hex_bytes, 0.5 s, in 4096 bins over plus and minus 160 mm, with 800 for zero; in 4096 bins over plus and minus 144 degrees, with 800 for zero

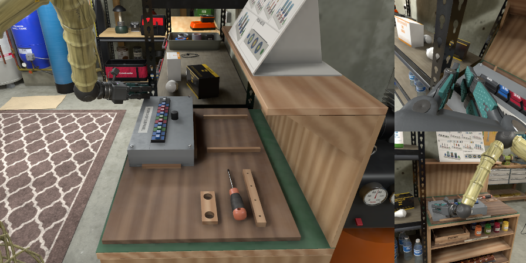R -209 449 1094, 82 23 53, 54 0 -84, 15. Camera 558, 0 50 86, 100 -1 0

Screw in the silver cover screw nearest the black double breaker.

8C980F80B7F977082EDF0
